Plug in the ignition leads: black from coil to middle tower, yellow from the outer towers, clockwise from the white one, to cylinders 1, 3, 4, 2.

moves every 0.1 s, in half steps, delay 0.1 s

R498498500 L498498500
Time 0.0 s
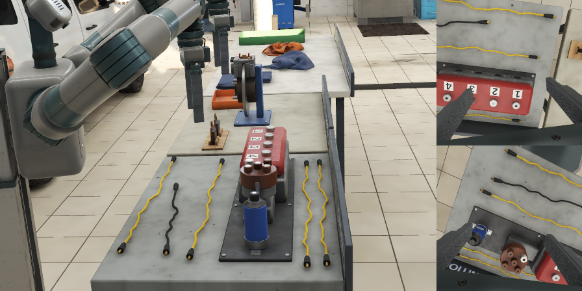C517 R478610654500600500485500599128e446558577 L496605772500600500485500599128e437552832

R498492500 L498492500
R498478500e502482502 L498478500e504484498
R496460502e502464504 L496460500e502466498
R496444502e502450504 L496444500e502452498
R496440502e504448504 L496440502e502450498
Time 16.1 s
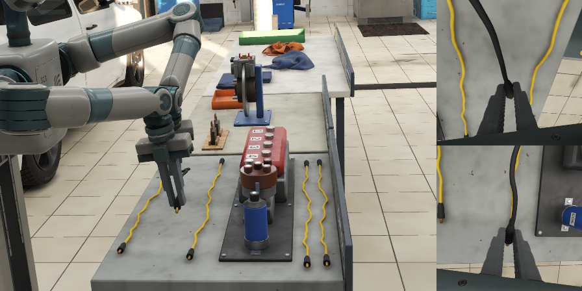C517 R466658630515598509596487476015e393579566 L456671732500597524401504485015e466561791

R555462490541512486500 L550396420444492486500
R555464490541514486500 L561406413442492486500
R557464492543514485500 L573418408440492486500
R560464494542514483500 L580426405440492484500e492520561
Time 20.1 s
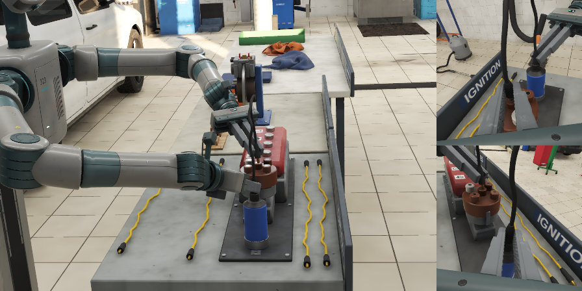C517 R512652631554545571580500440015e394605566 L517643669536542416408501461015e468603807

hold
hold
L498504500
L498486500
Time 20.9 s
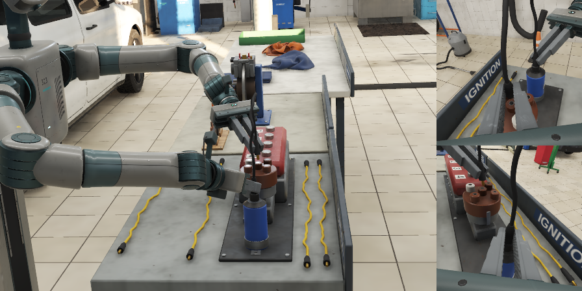C517 R512652631553545571580501440015e394604566 L516639669535545418408501461015e469598806

L494494503
hold
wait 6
L498506504
L498514504
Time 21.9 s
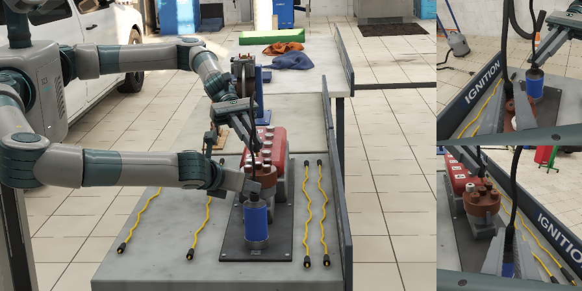C517 R512652631553546571580500440015e394604566 L516638669535545418408501462015e469596806

L498520504
L498520502e501512492
L498520502e501512492
L496522502e501514492
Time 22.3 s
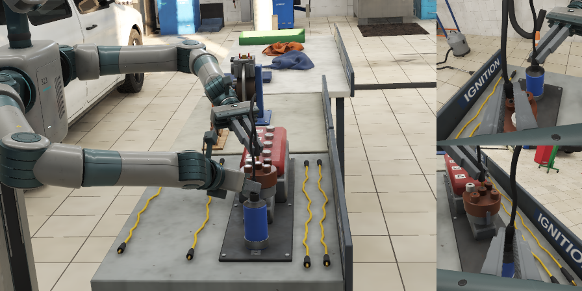C517 R512652631553546571580500440015e394604566 L516641669535545418408500462015e469598806

L496528502e500522496
L496538502e501526490
L496546502
L496554502
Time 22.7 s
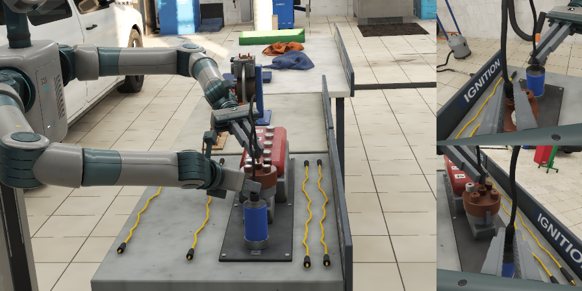C517 R512651631554546571580500439015e394604566 L516643669535541416408501462015e468603807

hold
hold
L498542500
L498532500513498509500
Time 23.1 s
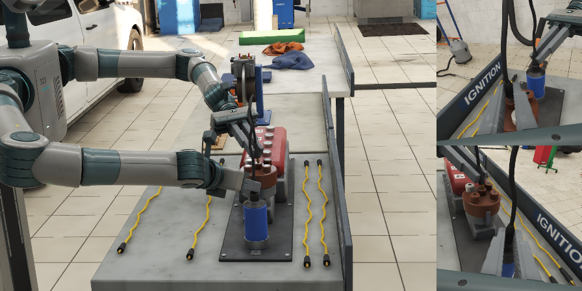C517 R512651631554546571580499439015e394604566 L516643670536538415408502462015e468606808

L498524500
L498520500
L496518500
hold
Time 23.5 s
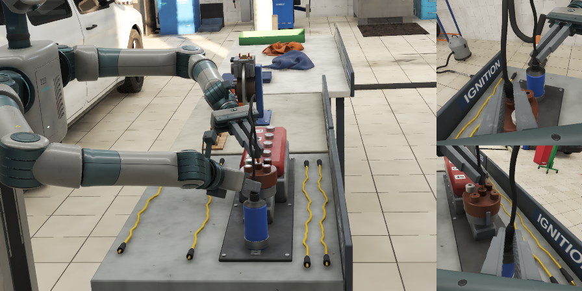C517 R512651631554545571580500440015e394604566 L516643669535542416408501461015e468602807

hold
L496500500
L496484500
L494470501e505452489
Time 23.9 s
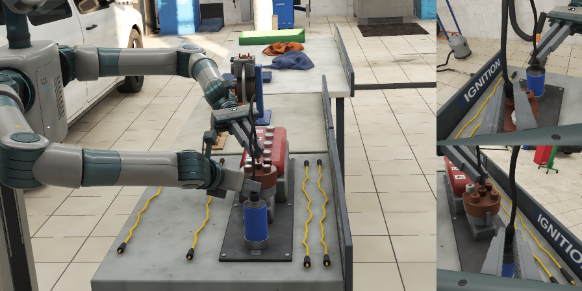C517 R512651631554545571580500440015e394604566 L516643669535543417408501461015e469600806

L492462501e502462498
L492470503e502478496
Le502488496
L496494502
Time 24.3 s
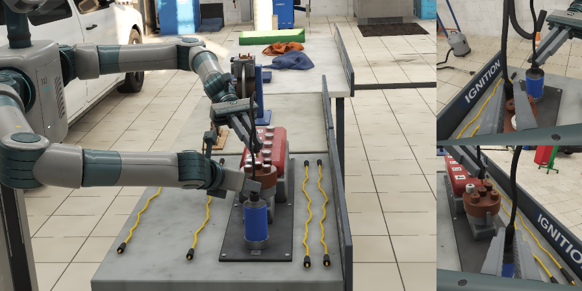C517 R512651631554545571580500440015e394604566 L516638669535545418408500461015e469596806

hold
hold
hold
L498510500
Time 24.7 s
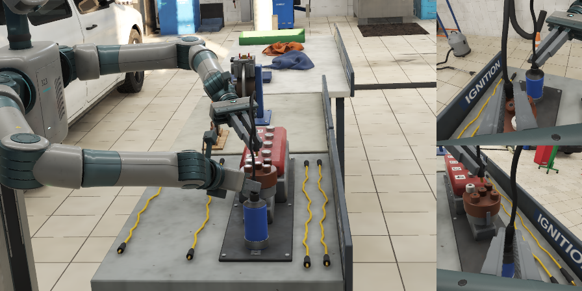C517 R512651631554545571580500440015e393604565 L516638669535545418408500461015e469595806

L502520500
L502524500
L500520502
L498520502
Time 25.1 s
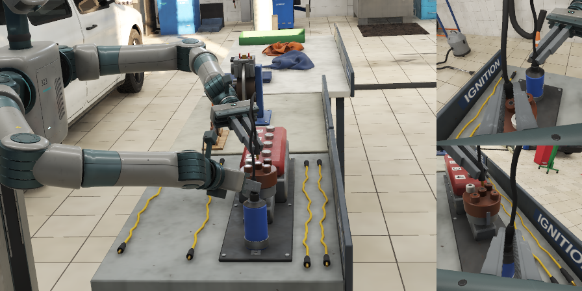C517 R512651631554545571580500440015e393604565 L516640669535545418408500461015e469597806

L498524502
L498530502e499522492
L498540502e499526490
L498548502e500522486
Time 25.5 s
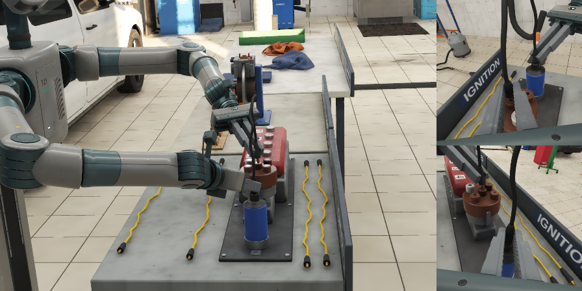C517 R512651631554545571580500440015e394604566 L516643669535543417408501461015e469601806

L498554502e501518488
L498556500e502508486
L498554500511498507500
L498544500
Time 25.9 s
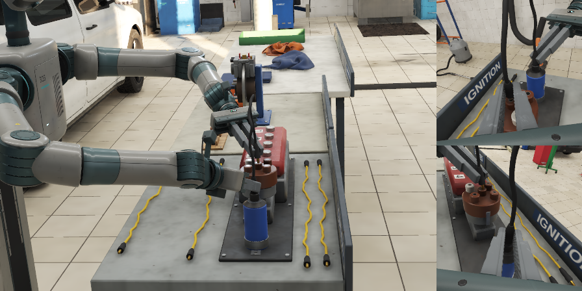C517 R512651631554545571579499439015e394603566 L516643669536539415408501462015e468605807

L498534500
L498526500
L498522498
L498520498
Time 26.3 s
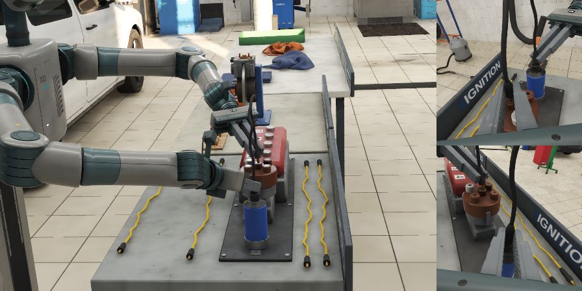C517 R512651631554545571580500440015e394604566 L517643669536541416408500461015e468603806

hold
hold
R498496502 L498504500
R498498502 L498492500506500503500
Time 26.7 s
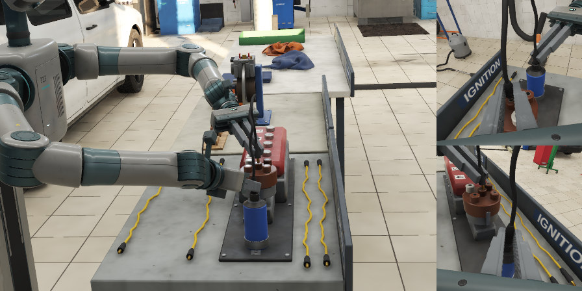C517 R512651631554545571580500440015e394604566 L517643669536543417408500461015e469601806

L498488500513500507500
Re506504503 L498488500519500508500e508408465
L496490500523500510500
L496494502525500509500
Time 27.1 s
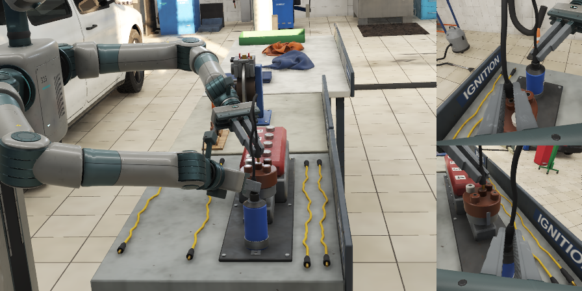C517 R512651631554545572580500440015e394604566 L517642669534548419408500461015e469594804

L496498502519500508500
L498504504
L498512504
L498520504
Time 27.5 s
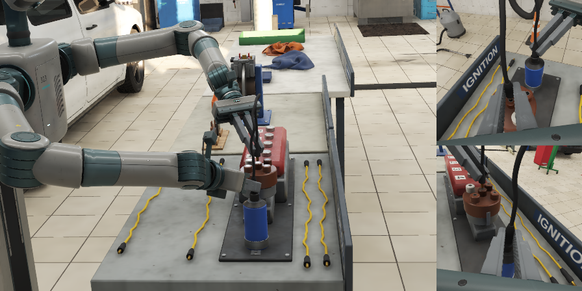C517 R512651631554545571580500440015e394604566 L517641669531559426408500461015e470581798

R498506502 L496528502
R498514502 L496534500e503524492
R498522502 L496538500
R498528502 L498536500
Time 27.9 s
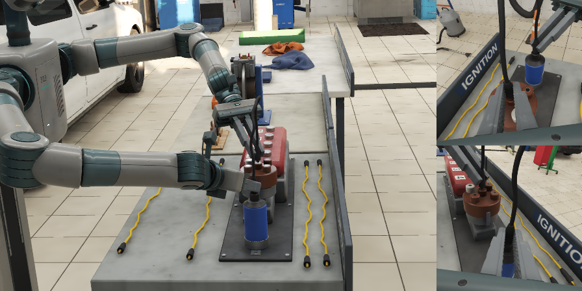C517 R512651631554544571580500440015e394604566 L517645669532559425408500461015e470584798

L498536500
L498526500
R498514504 L498516500
R498506504 L498504500
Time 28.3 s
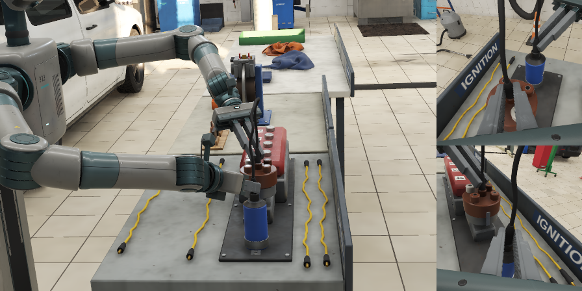C517 R512652631555543572580499439015e394605566 L517646669532558425408500461015e470586798

R498500504 L498498500
R498496502 L498492500
hold
hold
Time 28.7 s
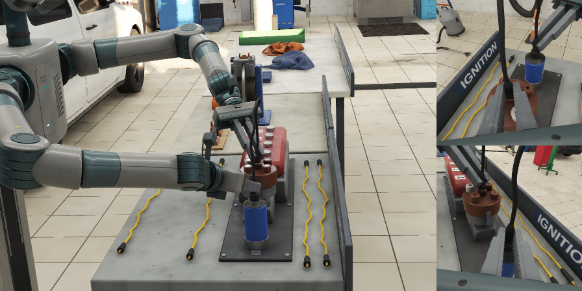C517 R512652631554544572580500440015e394604566 L517646669531559426408500461015e470584798

hold
R498494502500500498513 L496492500498500498513
hold
L496492502
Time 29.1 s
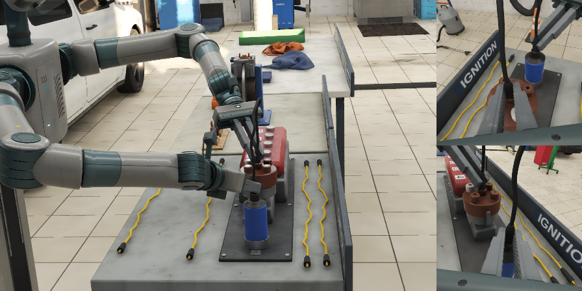C517 R512652631554545572580500440023e393604566 L517646669531560426408500461020e470583798

L496500504500500500500
R496498500 L497500506
R487494489 L492498519
R477490474498500502500 L486494538502500502500e495486525
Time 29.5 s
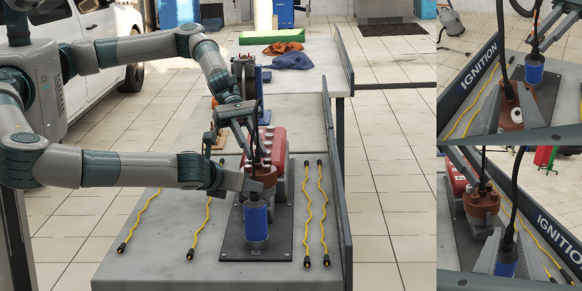C517 R512651631554544572580500440028e393604566 L517645669531559426408500461028e470583798

R468484461490498505500 L481488568510502503500e488462541
R463480454479494508500 L478484595521506504500e481440552
R460478450465490514500 L479484619533508505500e476428557
R460482448454488517500 L479488637543512505500e474432555
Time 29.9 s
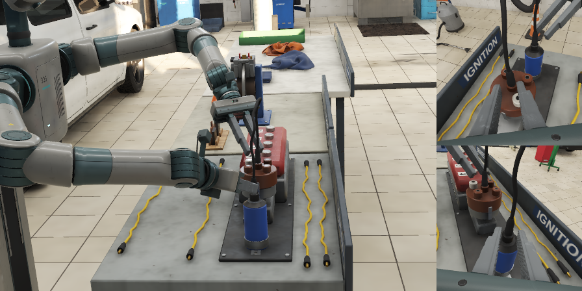C517 R508649625552549570581499441028e389601564 L515644678530563428408501462028e468578805

R462482446446488520500 L479490645551514505500e473438549
R462486444442488522500 L480492651553516506500e474446543
R462486444442488522500 L482494653555516506500e476450535
R462486442442488522500 L482494655555516508500e477452527
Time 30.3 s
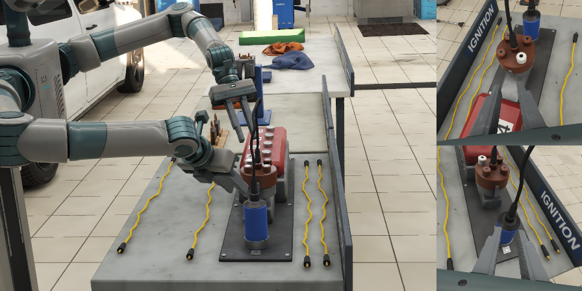C517 R501647616541572556585492448028e389590563 L512642701524580445405508470028e463567815

R460488442442488522500 L484496655557516508500
R460488442440486523500 L485496657557516508500
R462488444440486523500e539448524 L487498658557516506500
R462488444440486523500e539446526 L487498658557516506500
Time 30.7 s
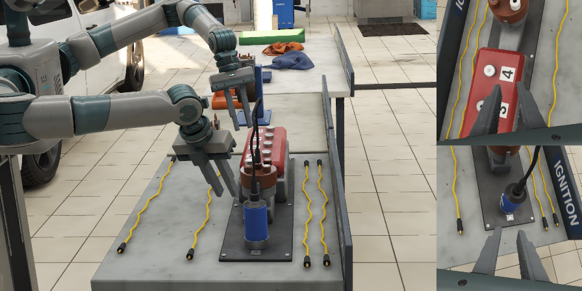C517 R495645605528591531590487458028e393581565 L509641727517594471402512482028e459559820

R462488444440486523500 L489498660557516506500
R460488442440488523500 L489498658559516506500e486466498
R460488442440488523500 L489498658559516506500e487470495
R460490442440486525500 L489498658559514506500e490478499
